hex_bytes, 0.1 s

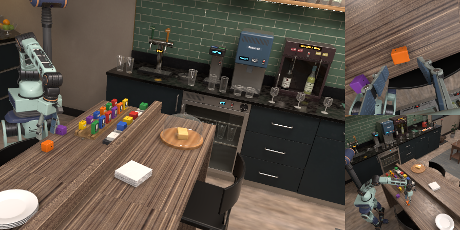R -519 746 1390, -15 99 7, -42 -1 -91, 74. Base. Camera 842, 5 39 92, 99 -12 0

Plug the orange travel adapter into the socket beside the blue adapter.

81B7F888E80080181576C800800800
